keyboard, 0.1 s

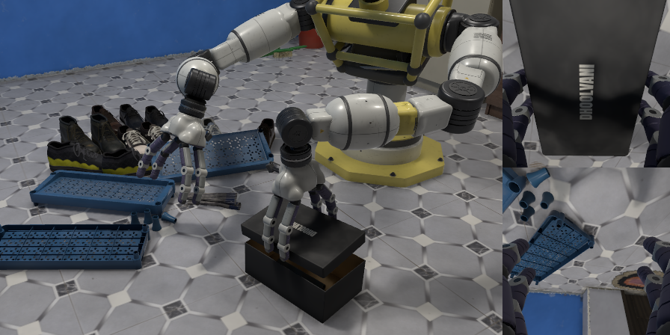R -269 788 1378, -32 89 -32, 70 0 -71, 200, tips 29 -113 235, 29 113 234, -29 112 235, -29 -113 235. L 147 837 1196, 11 99 5, 71 -11 70, 191, tips 29 109 236, 29 -108 236, -29 -108 236, -29 108 236. Camera 1022, 0 47 88, 100 0 0

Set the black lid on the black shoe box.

R> x1 L> s2 x15
